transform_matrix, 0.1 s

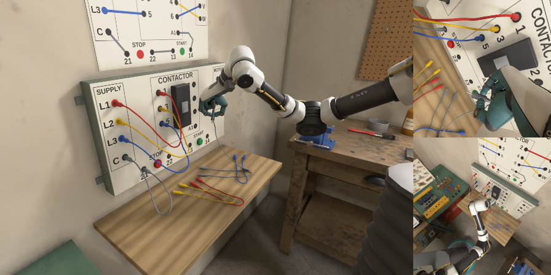R 454 -527 293, -16 -26 -95, 90 -43 -3, 1, tips 18 34 107, 19 56 108, 6 45 63, -11 43 55, -22 42 50. Base. Camera 598 222 549, -14 -90 -41, -99 16 -2
matrix: 0.404 0.901 -0.160 0.454 0.862 -0.433 -0.263 -0.527 -0.306 -0.032 -0.951 0.293; gripper: 0.001; thumb: 0.018 0.034 0.107; index: 0.019 0.056 0.108; middle: 0.006 0.045 0.063; ring: -0.011 0.043 0.055; little: -0.022 0.042 0.050
base: 0.000 0.000 0.000

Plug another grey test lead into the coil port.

matrix: 0.542 0.836 -0.088 0.459 0.810 -0.547 -0.210 -0.525 -0.224 0.043 -0.974 0.309; gripper: 0.000; thumb: 0.020 0.042 0.103; index: 0.020 0.049 0.104
